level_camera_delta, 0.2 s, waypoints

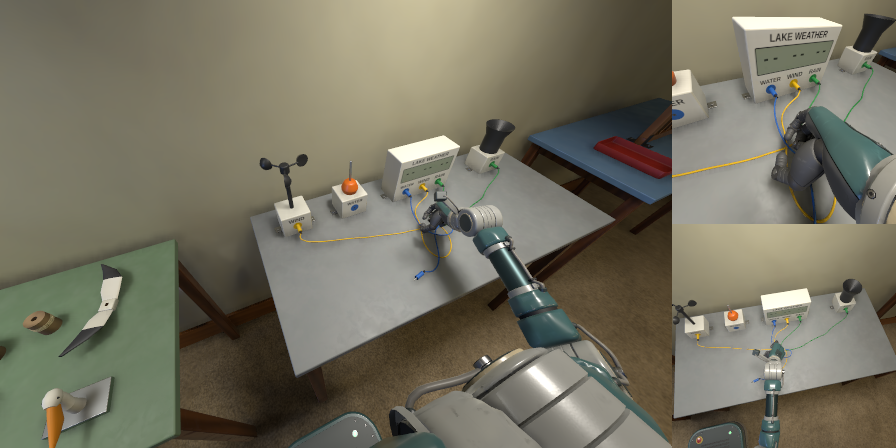R 275 590 532, -46 86 19, 39 1 92, 11, tips 18 29 106, 18 66 108, 6 44 74, -10 40 66, -22 39 60. Base. Head -24 48. Camera 647, 0 74 67, 100 0 0

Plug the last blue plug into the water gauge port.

R498502429500453501501t500500500i500500500m500500500r500500500l501500500 B500500500 E500497
